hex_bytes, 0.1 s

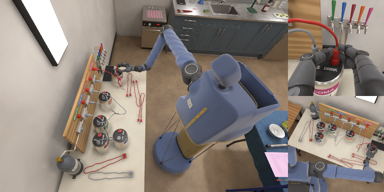R -232 1226 1235, -97 17 19, 18 -5 98, 8, tips 0 -16 175, 15 11 177, -15 17 177. Base. Camera 1460, 5 82 57, 100 -6 0

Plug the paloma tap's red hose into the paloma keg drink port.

800800800800800800FFF800800800800800800800800800800800800
